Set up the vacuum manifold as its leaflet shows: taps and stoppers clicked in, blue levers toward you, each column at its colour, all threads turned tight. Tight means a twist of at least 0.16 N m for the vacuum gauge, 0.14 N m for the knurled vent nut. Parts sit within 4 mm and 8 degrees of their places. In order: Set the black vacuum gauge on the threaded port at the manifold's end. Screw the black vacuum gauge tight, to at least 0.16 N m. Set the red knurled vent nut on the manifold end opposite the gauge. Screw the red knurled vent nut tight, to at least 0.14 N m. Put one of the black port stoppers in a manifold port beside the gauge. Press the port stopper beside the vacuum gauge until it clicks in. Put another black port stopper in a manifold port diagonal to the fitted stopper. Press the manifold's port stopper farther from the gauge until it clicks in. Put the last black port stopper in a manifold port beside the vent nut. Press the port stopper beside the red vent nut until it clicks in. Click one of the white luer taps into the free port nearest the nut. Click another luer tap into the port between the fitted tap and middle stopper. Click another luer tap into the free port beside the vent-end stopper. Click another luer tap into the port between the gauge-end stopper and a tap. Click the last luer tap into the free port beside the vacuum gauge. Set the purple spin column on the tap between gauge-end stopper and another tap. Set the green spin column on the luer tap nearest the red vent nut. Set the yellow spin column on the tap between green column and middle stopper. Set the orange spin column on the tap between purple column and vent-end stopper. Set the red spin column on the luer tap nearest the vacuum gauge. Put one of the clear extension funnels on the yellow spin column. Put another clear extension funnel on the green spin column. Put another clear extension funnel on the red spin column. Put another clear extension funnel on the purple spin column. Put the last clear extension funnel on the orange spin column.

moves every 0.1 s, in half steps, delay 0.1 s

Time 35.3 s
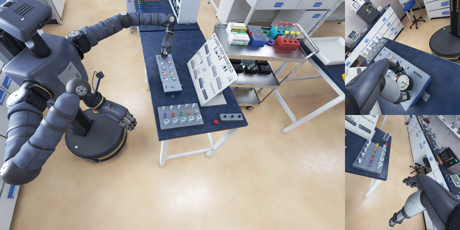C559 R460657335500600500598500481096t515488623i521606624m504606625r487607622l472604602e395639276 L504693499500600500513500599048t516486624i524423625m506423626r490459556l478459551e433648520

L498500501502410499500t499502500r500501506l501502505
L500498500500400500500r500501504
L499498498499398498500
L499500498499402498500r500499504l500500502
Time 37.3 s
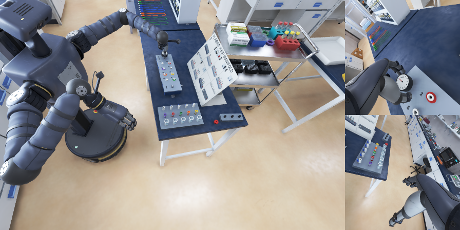C559 R460657335500600500598500481096t515488623i521606624m504606625r487607622l472604602e395639276 L505693499500600500498500400055t515489624i524418625m506418626r490459566l478461559e436643517

hold
hold
L500502500t500495500i499505500m500505500
hold
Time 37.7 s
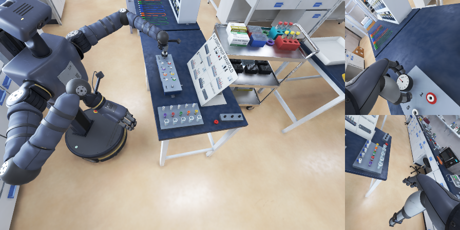C559 R460657335500600500598500481096t515488623i521606624m504606625r487607622l472604602e395639276 L504693499500600500499500400055t515489624i524418625m506418626r490459566l478461559e436643517

L500502500t500495500i500505500m500505500
Lt500496500i500505500m500505500
Lt500496500i500505500m500505500
Lt499500500i500501500m500501500
Lt500490498i500504499m500505498r500500499l501500499
L502500499500504500500t501479496i499509498m500510497r500500497l501500497
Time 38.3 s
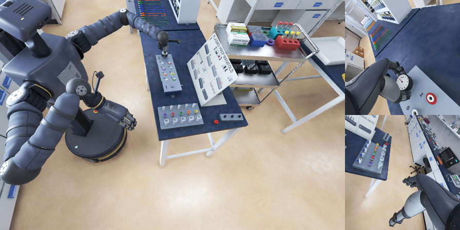C559 R460657335500600500598500481096t515488623i521606624m504606625r487607622l472604602e395639276 L504693500500600500499500400044t515484625i524424626m506424626r490459566l478461559e436643517

L502500499500528500500t502473493i499513497m499513495e485496514
L500500500500556500500r500500497l501500497
L500500500500580500500t503473493i498514497m500515495r500500497l501500498
L500498500500594500500m500515496l500499498
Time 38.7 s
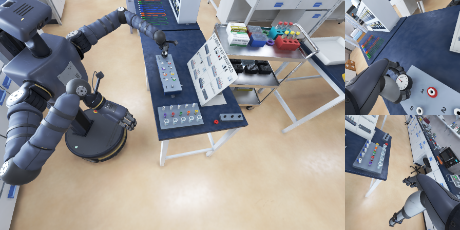C559 R460657335500600500598500481096t515488623i521606624m504606625r487607622l472604602e395639276 L505693499500600500471500404040t515481624i524426625m505425625r490460563l479461556e432643520

L500500500500600500500r500500497l500500498
L500500500500602500500e422514550
L499500498500602500500r500500497l500499498
L499500498500602500500
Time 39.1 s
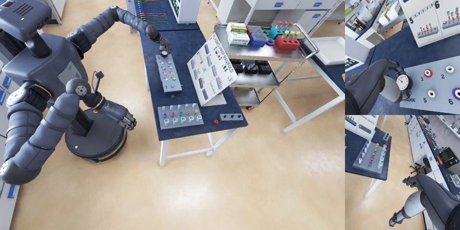C559 R459657335500600500598500481096t515488623i521606624m504606625r487607622l472604602e395639276 L504693499499600500410500457040t516481624i523426625m505426625r490460559l479460553e414648533

L499500498499596498500
L499500498499592498500t500473493r499499498l500499499
L500500500500588500500
L500500500500586500500
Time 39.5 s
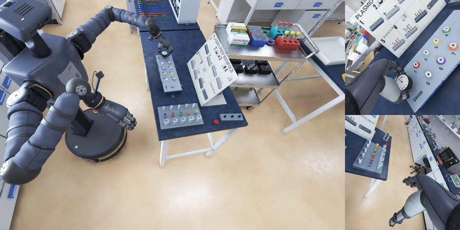C559 R459656335500600500598500481096t515488623i521606624m504606625r487607622l472604602e395639276 L504693499499600500403500524040t516481624i523426625m505426625r490459557l478459552e407651536

L500500500500586500500m501513496r500498499l500499499
L500500500500590500500
L500500500500592500500e547490476
L499500498499584498500
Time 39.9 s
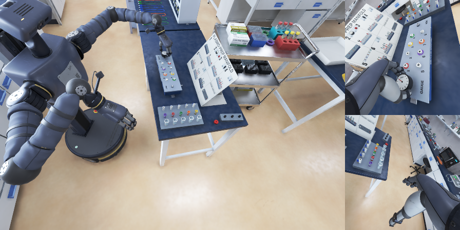C559 R460656335500600500598500481096t515488623i521606624m504606625r487607622l472604602e395639276 L504694499499600500437499578040t518481624i523426625m506427625r490457556l478458551e414650533

L499500498499568498500t496473492
L498498497500540500500
L498498497500516500500t492473492
hold
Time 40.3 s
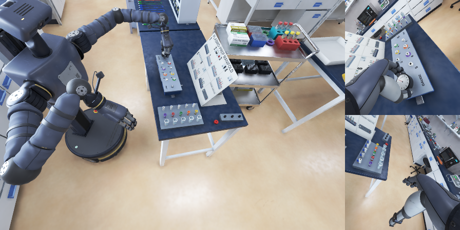C559 R460657335500600500598500481096t515488623i521606624m504606625r487607622l472604602e395639276 L504694499500600500464500593039t522481624i523426625m505427625r490457556l478458551e421649529

Lt490473492
L498500497500506500500t489473492i500514497
L498500497500516500500
L498498497500526500500t487473492
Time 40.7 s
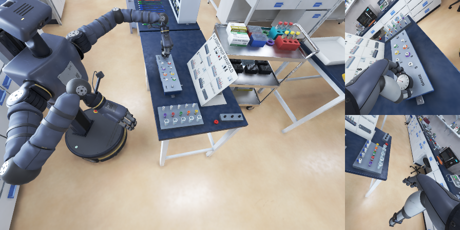C559 R460657335500600500598500481096t515488623i521606624m504606625r487607622l472604602e395639276 L504694499500600499466501594039t522481624i523426625m505427625r490457556l478458551e421649529

L499498498502530499500e527488482
L503500500502528499500t488473492i499511498
hold
Lt486473492i499509498m501513496
